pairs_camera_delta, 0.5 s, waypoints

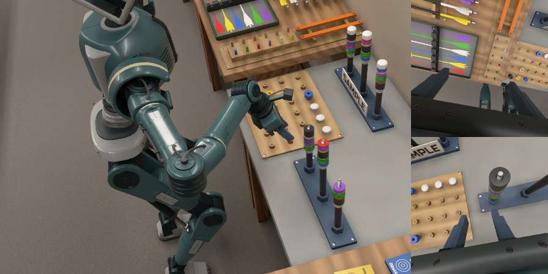R 230 -18 1515, 60 47 65, 21 69 -69, 44. L 163 -622 1772, 16 68 72, 20 69 -70, 110. Base. Camera 2049, -16 -68 -72

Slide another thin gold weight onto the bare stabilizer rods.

R: position x=-12 y=-100 z=+170 rotation rx=+0.6 ry=-0.2 rz=+0.1 | L: position x=+0 y=+0 z=+0
